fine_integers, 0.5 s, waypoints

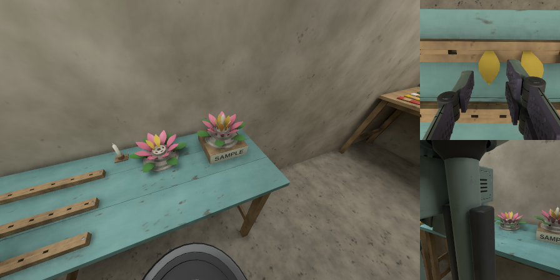R 445 526 919, 0 0 -100, -12 99 0, 36. Base. Camera 238 -20 1349, 74 -18 -65, -24 -97 0
44548,52625,91894,-1872,31336,12,3562,0,0,0

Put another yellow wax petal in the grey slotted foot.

44567,52608,89284,-1873,31331,15,3562,0,0,0
